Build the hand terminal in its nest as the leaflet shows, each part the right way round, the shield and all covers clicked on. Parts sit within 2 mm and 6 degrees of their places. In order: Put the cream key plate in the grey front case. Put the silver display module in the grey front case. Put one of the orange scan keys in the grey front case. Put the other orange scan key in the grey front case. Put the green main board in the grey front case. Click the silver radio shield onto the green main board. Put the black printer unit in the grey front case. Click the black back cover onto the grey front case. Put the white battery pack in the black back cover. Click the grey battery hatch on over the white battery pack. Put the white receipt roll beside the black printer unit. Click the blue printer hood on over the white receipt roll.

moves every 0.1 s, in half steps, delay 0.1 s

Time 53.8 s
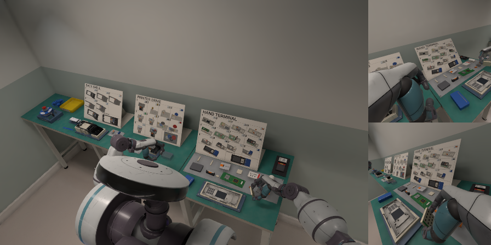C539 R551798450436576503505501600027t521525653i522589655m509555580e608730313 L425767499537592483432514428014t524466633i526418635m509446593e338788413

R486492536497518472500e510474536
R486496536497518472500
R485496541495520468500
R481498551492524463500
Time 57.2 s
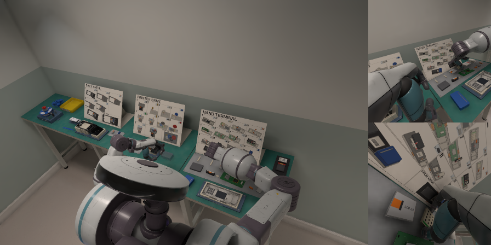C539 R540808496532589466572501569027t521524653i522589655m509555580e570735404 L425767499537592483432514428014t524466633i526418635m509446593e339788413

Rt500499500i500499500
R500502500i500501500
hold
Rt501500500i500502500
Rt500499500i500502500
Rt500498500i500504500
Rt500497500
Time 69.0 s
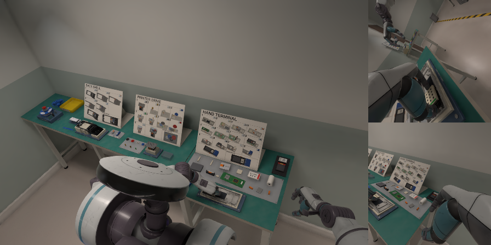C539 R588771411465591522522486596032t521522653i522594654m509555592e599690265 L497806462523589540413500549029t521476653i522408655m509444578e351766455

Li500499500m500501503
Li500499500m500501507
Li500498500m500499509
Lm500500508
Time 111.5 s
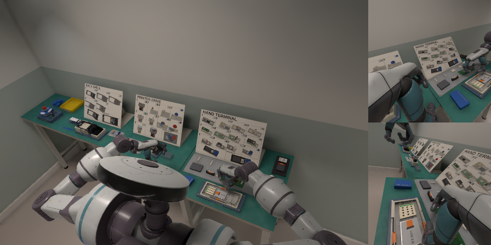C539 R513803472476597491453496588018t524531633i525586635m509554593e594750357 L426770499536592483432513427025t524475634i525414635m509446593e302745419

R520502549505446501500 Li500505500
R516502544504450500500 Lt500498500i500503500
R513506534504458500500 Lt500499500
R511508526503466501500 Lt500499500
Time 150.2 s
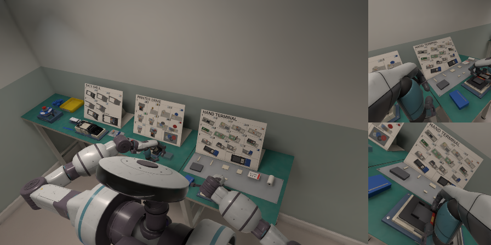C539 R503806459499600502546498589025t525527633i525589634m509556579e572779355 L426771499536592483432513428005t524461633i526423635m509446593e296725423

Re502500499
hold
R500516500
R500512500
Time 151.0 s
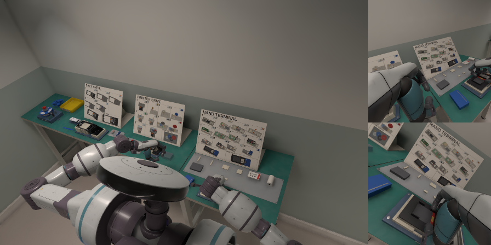C539 R503806459499600502546499589025t525527633i525589635m509556579e572778355 L426771499536592483432513428005t524461633i526423635m509446593e296726423

R500502500t500505499i501494499
R500500500t500502500i500498500
R500500500t500499500i500500499
R500500500i500501500
R500498500t500499500
R500496500t500499500i500501500
R500492500t500498500i500501500
R500484500t500498500
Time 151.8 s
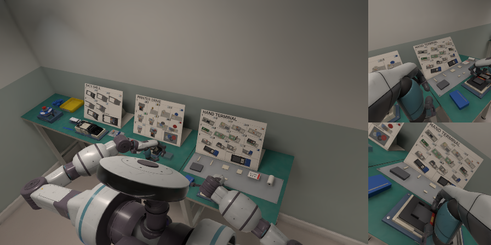C539 R503806459499600502546499589028t525525633i525591635m509556579e572778356 L426771499536592483432513428005t524461633i526423635m509446593e296726423

R500468500m500499502
R500454500m500499507
R500450500i500501500m500498509e505484525
R500456500i500501501m500499509e507484524
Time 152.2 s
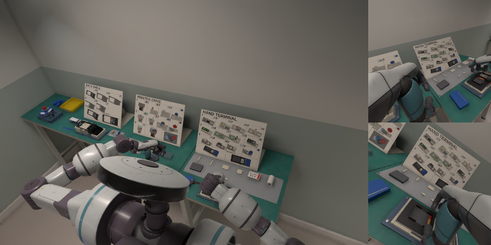C539 R503798459499600502546498589030t525523633i525592635m509555583e573776359 L426771499536592483432513428005t524461633i526423635m509446593e296726423

R500474500m500500507e502490515
hold
hold
Rt499500500
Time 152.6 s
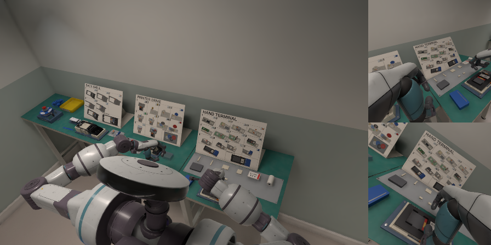C539 R503793459499600502546499589030t525523633i525593636m509554592e573775361 L426771499536592483432513428005t524461633i526423635m509446593e296726423

Rm500500501
Rt500498504i499504506
Rt500489515i497516516
Rt500475519i497528517
Rt501468513i498526510
Rt498475504i500519501
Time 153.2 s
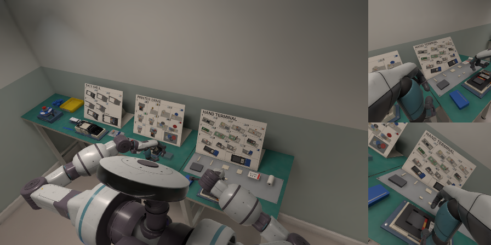C539 R503793459499600502546499589060t524505651i521617654m509554593e573775361 L426771499536592483432513428005t524461633i526423635m509446593e296726423

Rt497488499
Rt497496499
hold
R503500501t500505501i500498501 Lt500502500i500498500
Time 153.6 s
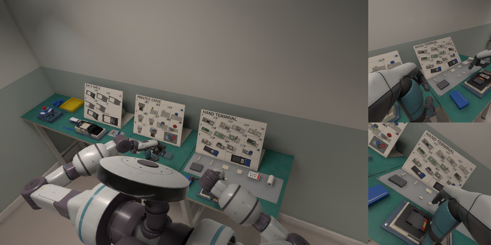C539 R503793459499600502546499589085t521487652i522630653m509554593e573775361 L426771499536592483432513428005t524461633i526423635m509446593e296726423

R509496504501500502500t500509501i500495501 Lt500505500i499495500
R521492508502500503500t500511501i500492502 Lt500509501i499491500
R542492517503500510500t500510500i500491501 Lt500511501i499490500
R560494523505500513500t500510500i500490501 Lt500511501i498489500
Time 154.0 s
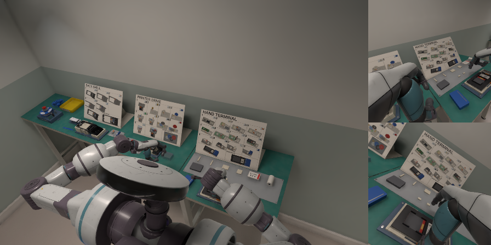C539 R506792461497600503546499589071t522497653i522623654m509554593e575774360 L426771499536592483432513428015t524467634i526416635m509446593e296726423

R566498526508502514500t500510500i500490500 Lt499510503i498491504
R570500528509502516500t500511500i500490500e533482453 Lt500506503
R569500527509500516500t500511500i500490500e533478453 Li499497503
R569500527508500514500t500511500i500489500 Lt500501501
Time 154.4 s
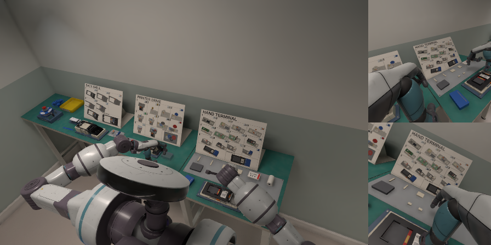C539 R520792467487599507547500588052t522510653i522609655m509554593e581771351 L426771499536592483432513428032t523478637i524406639m509446593e296726423

R567502528508500514500t500510500i500489500
R567506528509500516500t500501500i500495500
R569508527509502516500t500501500i500497500m500500499
R569508527508502514500t500498500m499500500
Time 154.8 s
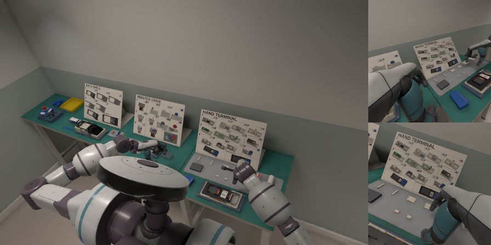C539 R534793473476596513547500588038t522518653i522599655m509554593e586768343 L426771499536592483432513428033t523479637i524405639m509446593e296726423

R569508527508502514500t500503500i500495500
R566512526509500516500t500502500i500497500
R566516526509500516500t500507499i500493499m500500498e511490480
R566518526508502514500t500502500i500499500m501500500e510490485
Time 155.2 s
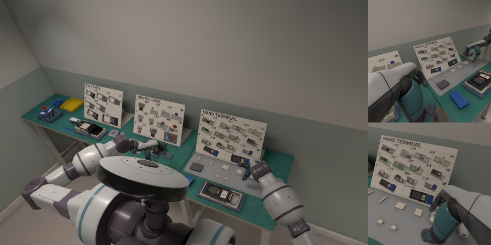C539 R550795480464592518547501588033t522521653i522594655m508554592e589765337 L426771499536592483432513428033t523479637i524405639m509446593e296726423

R558524524507502512500t500502500i500496500
R546532519506502510500t500499500i500501500
R528532512m500500501
R509524504503500501500
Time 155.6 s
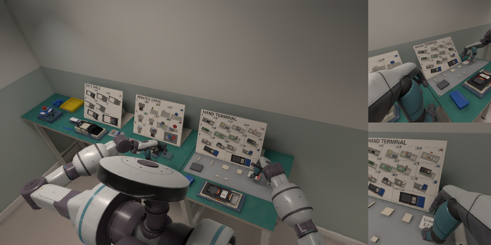C539 R560801484458588522548501588031t522522653i522593654m509554593e589765335 L426771499536592483432513428033t523479637i524405639m509446593e296726423

R500514500
hold
hold
hold
R500508500
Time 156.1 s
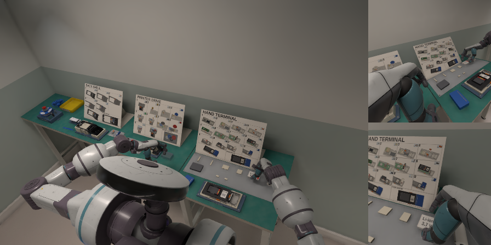C539 R560803485458588523548500588032t522522653i522594654m509554593e589766335 L426771499536592483432513428033t523479637i524405639m509446593e296725423

R499516498
R499520498
R500516500
R501512502
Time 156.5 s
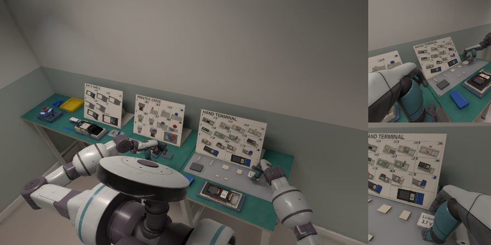C539 R560806484458588522548500588032t522522653i522594654m509554593e588767335 L426771499536592483432513428033t523479637i524405639m509446593e296726423

R500510500
hold
hold
hold
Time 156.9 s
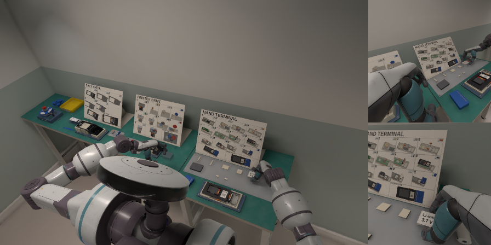C539 R560808484458588522548500588032t522522653i522594654m509554593e588767334 L426771499536592483432513428033t523479637i524405639m509446593e296726423

Rt500503500i500497500
Rt500505500i500496500
Ri500496500
Rt499504500i500496500
Rt499503500i500496500
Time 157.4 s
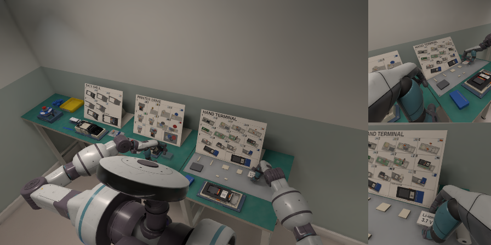C539 R560808484458588523548500588025t522526653i522590654m509554593e588767334 L426771499536592483432513428033t523479637i524405639m509446593e296725423

Rt500503500i501496500
Rt500499500i500501500
Rt500502500i500498500m500500499
Rt501506499i501494499m500500496
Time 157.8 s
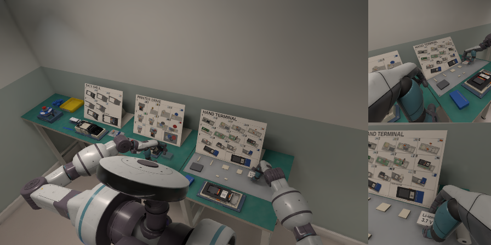C539 R560808484458588523548500588024t521527653i522588655m509554593e588767334 L426771499536592483432513428033t523479637i524405639m509446593e296725423

Rt501509498i501491498
Rm500500496
Rt501509499i501491499m500500496
Rm500500496
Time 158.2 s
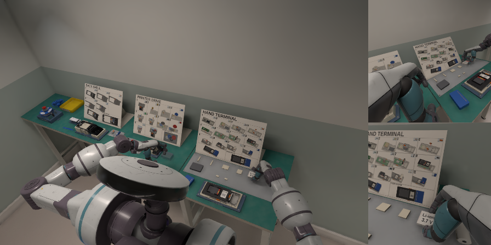C539 R560808484458588523548500588021t521529653i522586654m509554588e588767334 L426771499536592483432513428033t523479637i524405639m509446593e296726423

Rm500500496
Rm500500496
R500496500
R500488500m500500496
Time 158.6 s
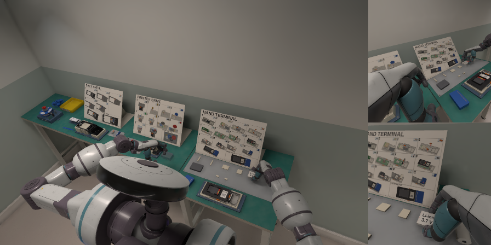C539 R560808484458588523548500588021t521529653i522587655m509554583e588767334 L426771499536592483432513428033t523479637i524405639m509446593e296725423

R495472499
R484458496
R461452486m500501498
R432456475e500500493
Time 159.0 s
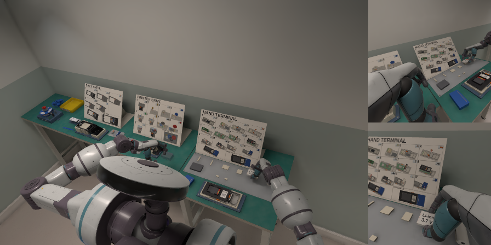C539 R558801484458588523548500588021t521529653i522587655m509554580e589766335 L426771499536592482432513428033t523479637i524405639m509446593e296726423

R412466468e494508494
R401474466e488518495
R396484461e481526500
R394490462498500501500e476530503
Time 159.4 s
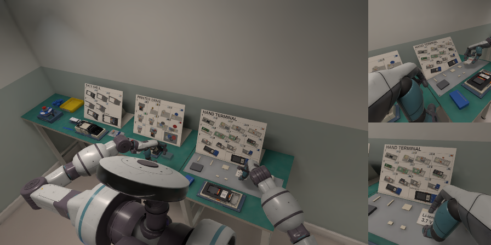C539 R535793475458588523548500588022t522529653i522587655m509555578e586770333 L426771499536592482432513428033t523479637i524405639m509446593e296726423

R395494464e471530506
R394500462e467534508
R400506464e466536509
R409510468e465536507
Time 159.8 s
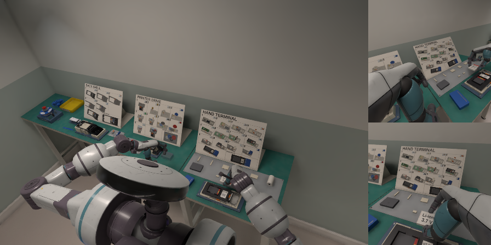C539 R515793468458588523548500587022t522529653i522587655m509555578e581775334 L426771499536592482432513428033t523479637i524405639m509446593e296725423

R424512473e466532506
R441518479e472528503
R461520486e480520498
R483518494e488510495
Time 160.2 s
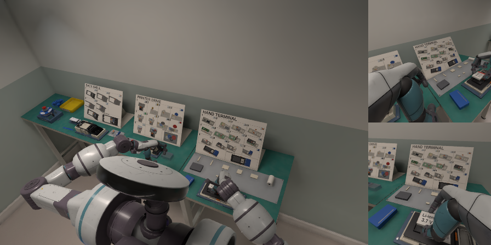C539 R500796462458588523548500588022t522529653i522587655m509555578e573784335 L426771499536592483432513428033t523479637i524405639m509446593e296726423

R496516498e497504495
R499508498
hold
hold
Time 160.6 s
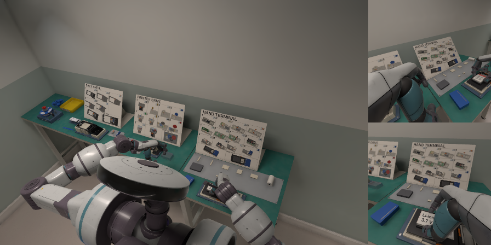C539 R499798462458588522548501588022t522529653i522587655m509555578e572784334 L426771499536592483432513428033t523479637i524405639m509446593e296726423

hold
R500506500
R502512499
R502510499
R501504502
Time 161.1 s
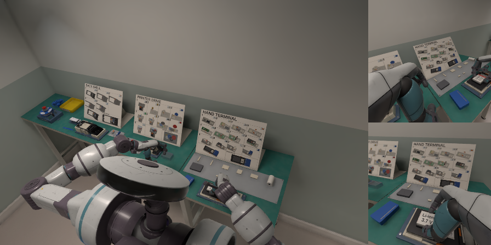C539 R499800461458588522548501588022t522529653i522587655m509555578e572784333 L426771499536592483432513428033t523479637i524405639m509446593e296726423

R500504500
R500506500
hold
hold
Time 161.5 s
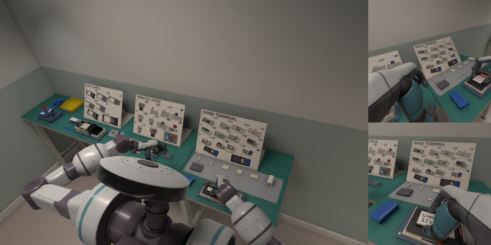C539 R499801462458588522548501588022t522529653i522587655m509555578e572785333 L426771499536592483432513428033t523479637i524405639m509446593e296726423

Rt500506499i501493499
Rt500502500i500498500
Rt500499500i500501500
hold
Rt500499500i500501500
Rt500499500
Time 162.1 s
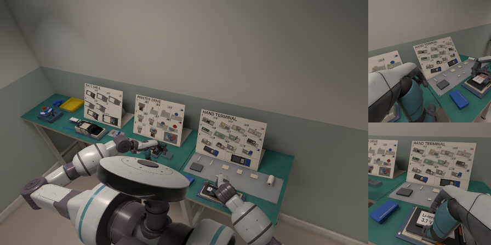C539 R499801462458588522548501588024t522528653i522588655m509555578e572785333 L426771499536592483432513428033t523479637i524405639m509446593e296726423

Rt500496500i500503500
Rt500495500
Rt500495500
hold
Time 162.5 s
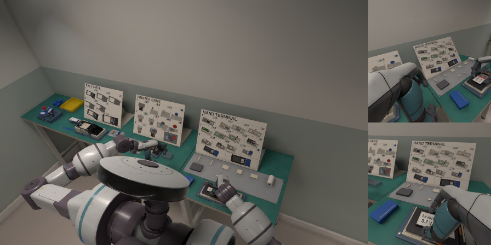C539 R499801462458588522548501588028t522525653i522591655m509555578e572785333 L426771499536592483432513428033t523479637i524405639m509446593e296726423

hold
hold
R500488500 L511500503
R502478499 L522502506
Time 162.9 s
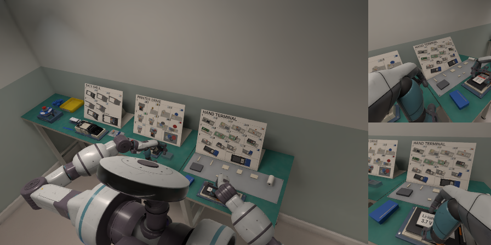C539 R499800461458588522548501588031t522522653i522591655m509555578e572785333 L427771499536592482432513428033t523479637i524405639m509446593e297725424

R507472496t500501500m500499505 L527504507500498500500
R512474493t500502500m500500507 L532508507498496501500
R516474491501498497500m500500507 L529508506
R517474490m500500508 L527508507500496500500e514500524
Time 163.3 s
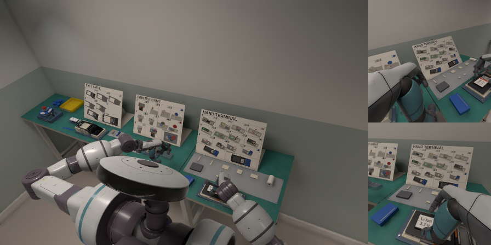C539 R501794460459588523548500588029t522524653i522591655m509555585e574782333 L433772501535592482433512427033t523479637i523405639m509446593e299715433

R524474486500496500500m500500507 L530512508499494498500e522562510
R534476480499496498500m499500506 L538516510497494499500e535602507
R541476478501496497500 L546520510498494501500e544606511
R542478477502494499500 L547520509498494501500e546588515
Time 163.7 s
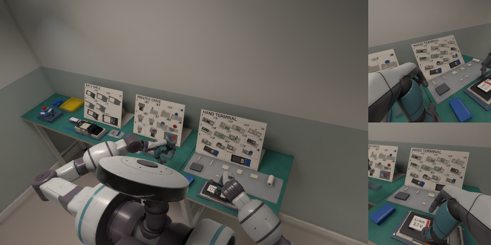C539 R508789456460589522546499589029t522524653i522591655m508555592e580777329 L441776503536591482436511424033t523479637i523405639m509446593e306732435

R552476470502494499500 L554526512497492502500
R576468455502492496500e560426428 L573538517495488503500
R595466444503490494500e570402406 L588552520495484503500
R604466441504488495500 L596560520495482503500
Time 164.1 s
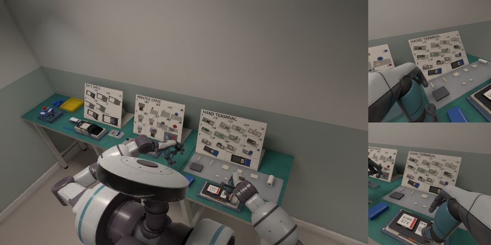C539 R521783449461590521541496591029t522524653i522592655m508555593e588767319 L454782506536591481441507419033t523479637i523405639m509446593e316747439

R603470439504488495500 L588566520494482501500
R603472439504490495500 L576568518496484500500
R603474439502490496500 L559566514497486502500
R603476439502490496500 L540562509498490501500
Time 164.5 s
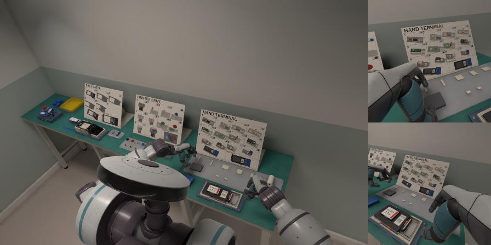C539 R546777434463591521532491594029t522524653i522592655m508555593e602735291 L474798511537591481452501412033t523479637i523405639m509446593e341770443

R605478438503490498500 L524552505500494500500
R605480438503490498500 L508540502
R603482439502492496500 L501524502
R596488443502494496500
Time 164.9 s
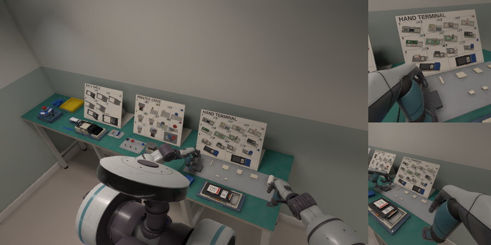C539 R569772421465591521525488596029t522524653i522592655m508555593e603702274 L477807511538591482455501411033t523479637i523405639m509446593e345775441

R585492452502496499500
R572494460502498499500
R555496467500498500500
R536498479
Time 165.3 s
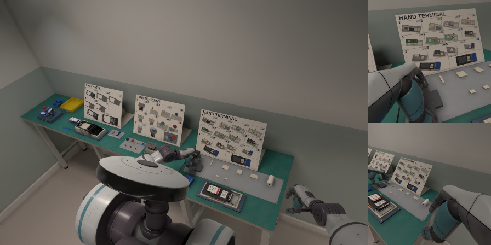C539 R585771412465591521523486596029t522524653i522592655m508555593e601683269 L477807511538591482455501411033t523479637i523405639m509446593e345775441

R521498488
R510502494
hold
hold
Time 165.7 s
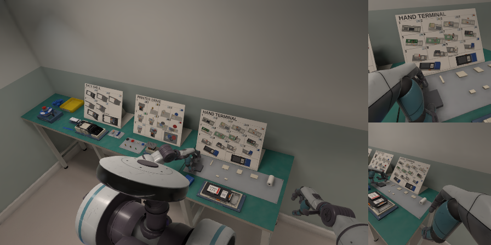C539 R588770410465591521523486596029t522524653i522592655m508555593e600681268 L477807511538591482455501411033t523479637i523405639m509446593e345775441

hold
L499504498
L496508498498502501500
L496514498
L500514500
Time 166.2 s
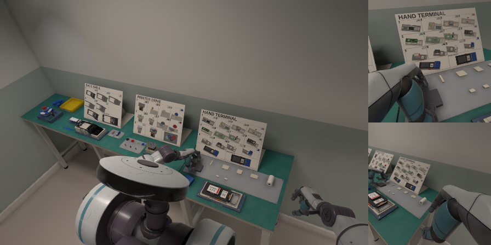C539 R588770410465591521523487596029t522524653i522592655m508555593e600682268 L476808511537591481454500411033t523479637i523405639m509446593e344775441

L502516499
L500516500
L500514500
L500510500
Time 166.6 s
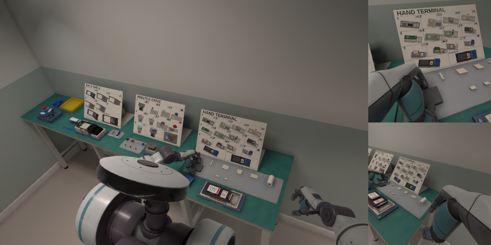C539 R588770410465591521523487596029t522524653i522592655m508555593e600682268 L476811511537591481454500411033t523479637i523405639m509446593e344776440

hold
L500502500
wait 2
Lt501496496i501503496
Lt501495496i501505496
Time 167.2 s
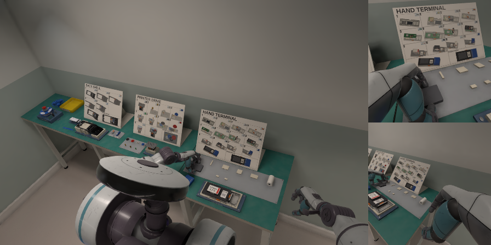C539 R588770410465591521523487596029t522524653i522592655m508555593e600682268 L476812511537591481454500411033t523479637i523405639m509446593e345776440

hold
Lt500500501i500501500
Lt500497501i501505500m500500497
Lt500493500i501509499m500501496
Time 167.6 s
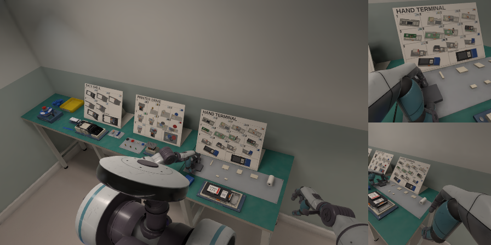C539 R588770410465591521523487596029t522524653i522592655m508555593e600682268 L476812511537591481454500411029t524476635i524408636m509446593e345776440

Lt500490499i501509498m500500496
Lt500491498i501508497m500500496
Lt501490497i502509496m500500496
Lt501490495m500500496
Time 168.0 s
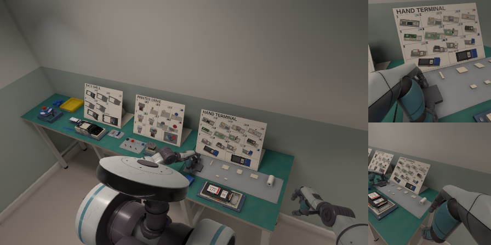C539 R588770410465591521523487596029t522524653i522592655m508555593e600682268 L476812511537591481454500411026t524474636i525410636m509446588e345776440

Lm500500496
Lm500500496
L500500500
L500492500m500499497
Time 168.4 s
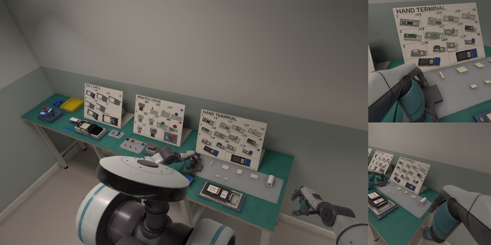C539 R588770410465591521523487596029t522524653i522592655m508555593e600682268 L476812511537591481454500411026t524474634i525410636m509446582e345776440

L501480497
L504462491
L510450478m500499499
L524446451
